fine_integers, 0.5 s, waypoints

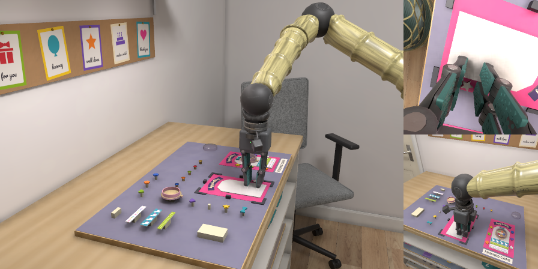R 600 2 38, 0 0 -100, 100 -1 0, 22. Camera 395 978 498, 33 -89 -31, -94 -35 -1
60002,191,3795,-22311,-22077,-7,2171

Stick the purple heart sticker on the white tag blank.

60835,194,4109,-22313,-22079,-5,2175
